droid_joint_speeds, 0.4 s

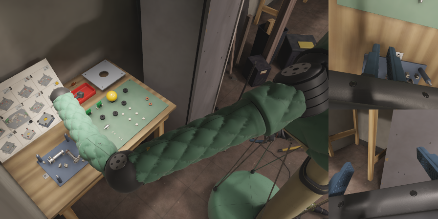R joints -44 21 -20 101 164 -29 -7, 243 -120 693, 80 58 -14, 59 -73 34, 110. L joints 51 65 -64 77 83 -75 103, 768 654 950, 0 -11 -99, -100 -8 1, 14. Torso joints 891. Base. Camera -17 894 1983, 44 -45 -78, -70 -72 3

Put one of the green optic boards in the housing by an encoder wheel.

[0.00, 0.00, 0.00, 0.00, 0.00, 0.00, 0.00, 0.00, 0.08, -0.31, 0.07, -0.18, 0.02, -0.07, 0.06, 0.87, 0.000, 0.000, 0.000, 0.000]
